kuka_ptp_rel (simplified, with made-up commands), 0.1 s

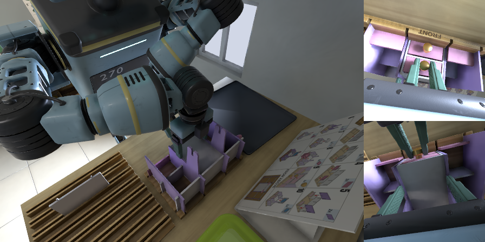R joints 127 14 -94 89 -85 88 -106, 518 -18 878, 0 0 -100, 0 100 0, 91. L joints 143 -3 -122 122 -126 80 -44, 449 -17 840, 71 0 -71, 0 100 0, 20. Torso joints 337. Base. Camera 746 -237 1322, -53 43 -73, 66 75 -4

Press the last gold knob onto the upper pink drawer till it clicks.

L: GRIP(19.1)
